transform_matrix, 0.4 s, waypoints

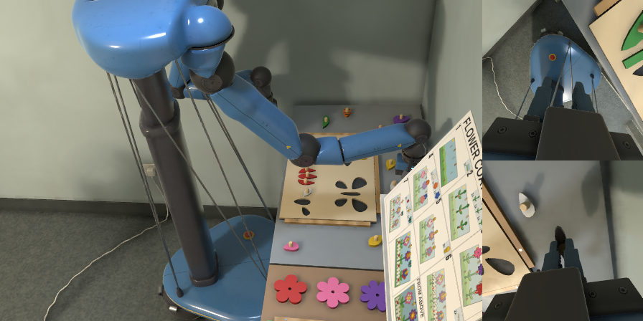R 614 -241 64, 1 0 -100, 92 -38 1, 10. L 222 160 73, 0 0 -100, 46 -89 0, 35. Base. Camera 133 -1282 1185, -1 76 -65, 99 -9 -13
right matrix: 0.385 0.923 0.005 0.614 0.923 -0.385 -0.001 -0.241 0.001 0.005 -1.000 0.064; gripper: 0.010
left matrix: 0.890 0.456 0.005 0.222 0.456 -0.890 0.002 0.160 0.005 0.001 -1.000 0.073; gripper: 0.035
base: 0.000 0.000 0.000

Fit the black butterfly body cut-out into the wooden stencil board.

right matrix: 0.773 0.634 -0.002 0.559 0.634 -0.773 -0.003 -0.218 -0.004 0.001 -1.000 0.070; gripper: 0.000
left matrix: 0.890 0.456 0.006 0.221 0.456 -0.890 0.000 0.160 0.006 0.003 -1.000 0.073
